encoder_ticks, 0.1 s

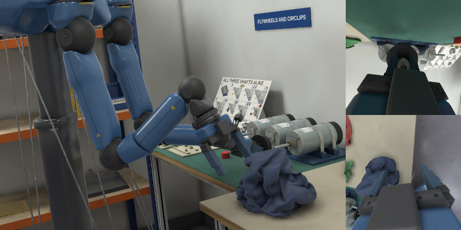R joints 12 6 125 0 -105 33, 507 -306 189, 43 -9 -90, -65 -72 -24, 94. L joints -28 8 84 -63 -84 -103, 557 188 84, 52 72 -45, -76 63 13, 29. Torso joints 683. Camera 595 -1547 562, -19 97 -18, 98 17 -11
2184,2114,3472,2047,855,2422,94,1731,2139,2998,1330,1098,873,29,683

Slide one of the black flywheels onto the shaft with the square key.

2185,2112,3475,2048,855,2421,94,1715,2152,2941,1256,1101,739,0,684
